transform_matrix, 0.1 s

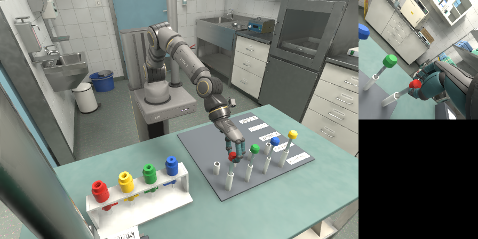R 665 49 169, 19 0 -98, 98 -1 19, 19, tips 13 22 104, 18 53 106, 3 54 106. Base. Camera 978 -251 595, -76 31 -58, 40 92 -3
matrix: 0.009 0.982 0.186 0.665 1.000 -0.009 0.000 0.049 0.002 0.186 -0.982 0.169; gripper: 0.019; thumb: 0.013 0.022 0.104; index: 0.018 0.053 0.106; middle: 0.003 0.054 0.106
base: 0.000 0.000 0.000

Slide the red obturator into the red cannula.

matrix: 0.009 0.982 0.188 0.665 1.000 -0.009 0.001 0.049 0.002 0.188 -0.982 0.210; gripper: 0.005; thumb: 0.014 0.033 0.102; index: 0.018 0.046 0.104; middle: 0.003 0.050 0.104
